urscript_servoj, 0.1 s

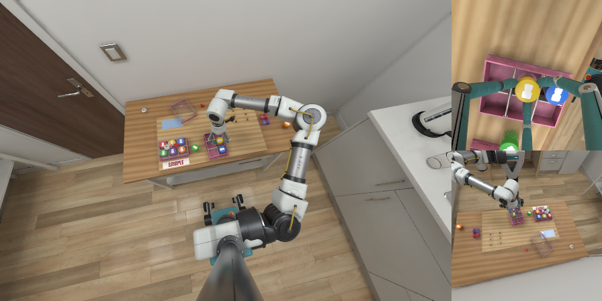R joints 122 32 -112 96 -71 80 72, 531 -61 70, 0 0 -100, -98 21 0, 36, tips 0 -23 199, 21 12 199, -21 13 199. Torso joints 249. Base. Camera 148 -18 896, 35 -7 -93, -21 -98 0
servoj([2.1241, 0.5499, -1.9504, 1.6816, -1.2315, 1.3955, 1.2488])
rq_move(203)
set_thumb([0.000, -0.023, 0.199])
set_index([0.021, 0.012, 0.199])
set_middle([-0.021, 0.013, 0.199])
set_torso([0.249])
set_base([0.000, 0.000, 0.0000])

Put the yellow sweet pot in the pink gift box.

servoj([2.1043, 0.5492, -1.9591, 1.6877, -1.2508, 1.3735, 1.2572])
rq_move(225)
set_thumb([0.000, -0.014, 0.196])
set_index([0.008, 0.004, 0.195])
set_middle([-0.007, 0.006, 0.195])
